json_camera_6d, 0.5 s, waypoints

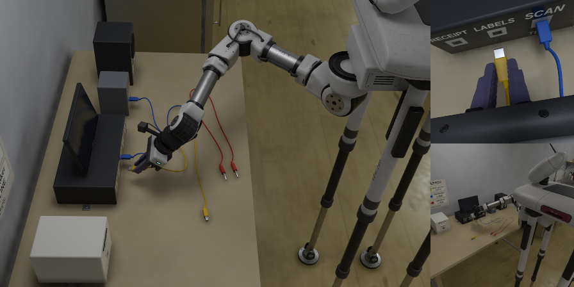R -237 72 1638, -66 53 53, -1 -72 69, 15. Base. Camera 1304, 4 -70 -72
{"arm": {"position": [-0.237, 0.072, 1.638], "rotation": [-0.750, -0.452, -0.483, -0.014, -0.720, 0.694], "gripper": 0.015}, "base": [0.000, 0.000, 0.000]}

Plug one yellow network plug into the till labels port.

{"arm": {"position": [-0.251, 0.079, 1.646], "rotation": [-0.748, -0.452, -0.486, -0.017, -0.719, 0.695], "gripper": 0.007}, "base": [0.000, 0.000, 0.000]}
